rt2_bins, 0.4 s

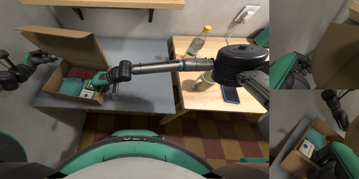R 373 174 63, 3 18 -98, 16 97 18, 4, tips 17 34 124, 25 52 125, 5 52 124, -12 53 121, -27 54 109. L 545 452 135, 67 -61 -43, -68 -73 -1, 51, tips 15 -14 124, 21 -80 126, 4 -80 125, -12 -80 121, -27 -82 110. Base. Head 0 55. Camera 127 0 546, 46 0 -89, 0 -100 0

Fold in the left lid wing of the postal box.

0 128 128 128 128 128 128 255 128 128 128 128 128 128 128 128 128 128 128 128 128 128 128 122 128 130 128 127 123 126 128 128 128 128 129 128 128 128 128 128 128 128 128 128 128 128 128 128 128 128
